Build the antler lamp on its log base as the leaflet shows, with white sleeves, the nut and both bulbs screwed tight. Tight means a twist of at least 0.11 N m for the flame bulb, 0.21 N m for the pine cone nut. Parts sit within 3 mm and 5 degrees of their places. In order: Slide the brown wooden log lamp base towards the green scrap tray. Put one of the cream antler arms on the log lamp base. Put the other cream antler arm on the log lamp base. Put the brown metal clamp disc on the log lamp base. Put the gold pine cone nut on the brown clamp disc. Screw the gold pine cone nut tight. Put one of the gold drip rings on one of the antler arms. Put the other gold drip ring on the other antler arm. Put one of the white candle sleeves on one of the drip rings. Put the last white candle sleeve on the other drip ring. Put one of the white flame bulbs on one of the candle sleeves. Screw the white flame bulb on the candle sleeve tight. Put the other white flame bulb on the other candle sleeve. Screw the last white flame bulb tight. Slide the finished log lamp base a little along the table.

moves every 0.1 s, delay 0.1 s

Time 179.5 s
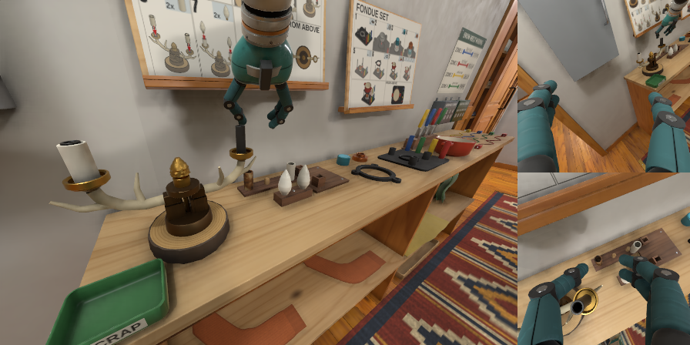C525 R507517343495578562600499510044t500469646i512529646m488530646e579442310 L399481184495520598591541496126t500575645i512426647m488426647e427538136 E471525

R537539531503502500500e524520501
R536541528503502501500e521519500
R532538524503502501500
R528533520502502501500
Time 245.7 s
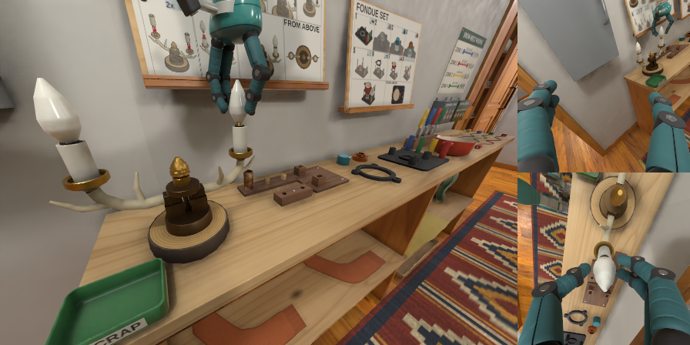C525 R494506327500600500414500551037t500473646i512527647m488526647e568444313 L399480184495520598591541497126t500575645i512426647m488426647e427538136 E471525

R500500501500489500500
R500500500
hold
Rt500505500i500495500m500495500
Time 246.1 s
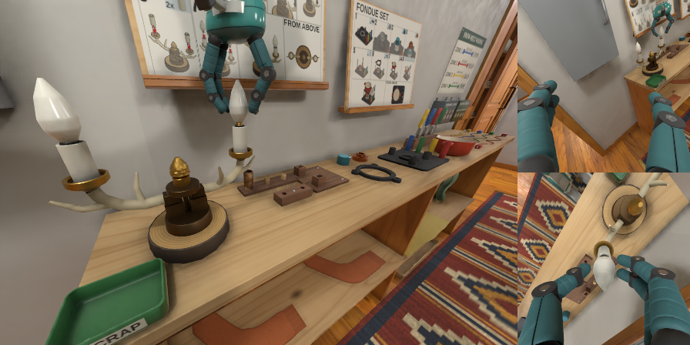C525 R494506327500600500406500534037t500473646i512527647m488526647e568445313 L399480184495520598591541497126t500575645i512426647m488426647e427538136 E471525

R500500500500502499500t500506500m500494500
R501500499500503499500t500506500i500495500m500494500
R500500499500507500500t500506500i500495500m500494500e500496499
R500500500500514501500t500501500i500495500m500499500
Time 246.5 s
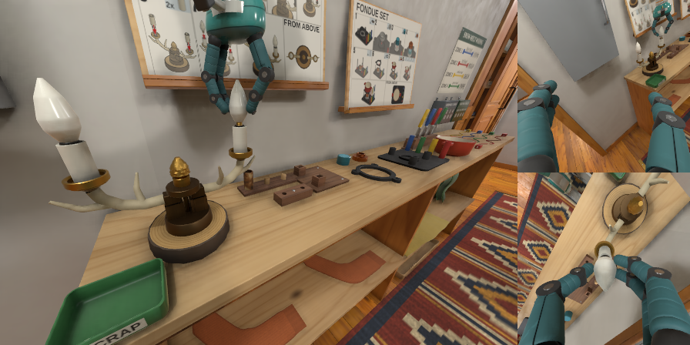C525 R495506327501600500408500540026t500478646i512521647m488522647e568444313 L399480184495520598591541497126t500575645i512426647m488426647e427538136 E471525

R500500500500529500500i500498500m500499499
R500500499500544500500t500506498i500497499m500495498
R500501499500551500500t500511496i500494498m500491497e499492497
R500500500500552500500t500511496m500490497
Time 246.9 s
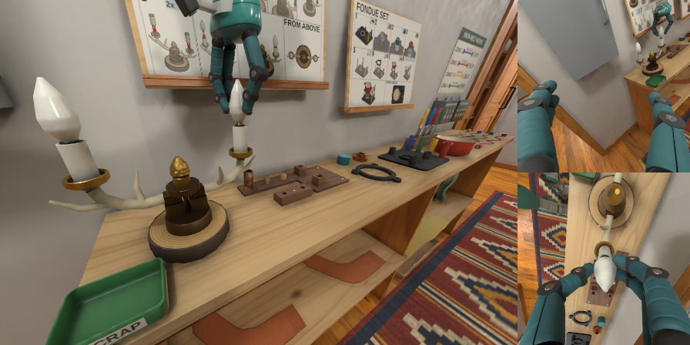C525 R494506327500600500436500577025t500479646i512520647m488522647e568443312 L399480184495520598591541497126t500575645i512426647m488426647e427537136 E471525

R500500500500553500500t500511496i500493497m500489497
R500500500500553500500t500512496i500491497m500489497
R500500500500553500500m500488497e499492497
R500500500500552500500
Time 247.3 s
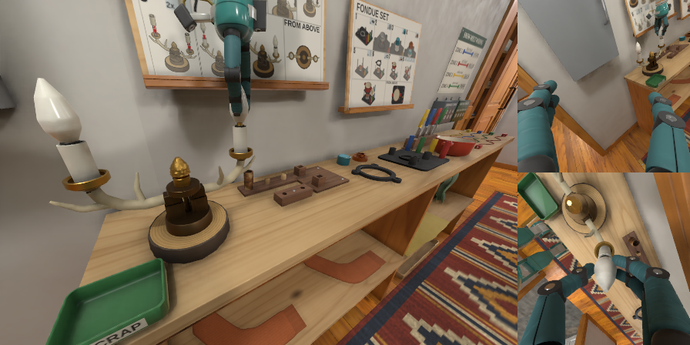C525 R494506327500600500510500599023t500480645i512520647m488521647e567441311 L399480184495520598591541497126t500575645i512426647m488426647e427538136 E471525

R500500500500552500500m500489497
R500500500500552500500e499492497
R500500499500552500500
R500500499500553500500
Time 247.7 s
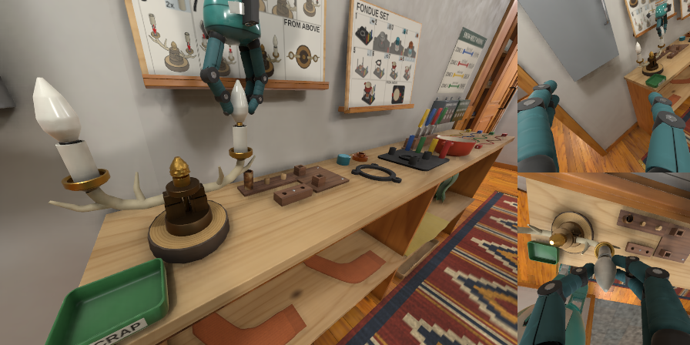C525 R494506327501600501577499564023t500480645i512519646m488520647e566437310 L399480184495520598591541497126t500575645i512426647m488426647e427537136 E471525

R500500499500553500500e498491496
R500500499500552500500
R500500499500553500500
R500500499500553501500
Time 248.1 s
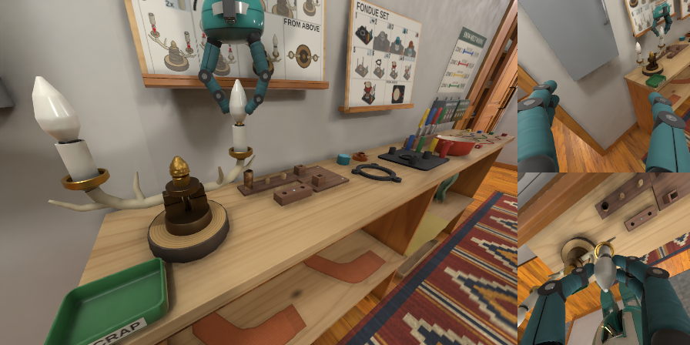C525 R494506328501600500598499480023t500480646i512519646m488520647e565433308 L399480184495520598591541497126t500575645i512426647m488426647e427537136 E471525

R500500499500552501500e497490495
R500500499500552500500
R499500499500553500500
R499500499499553500500
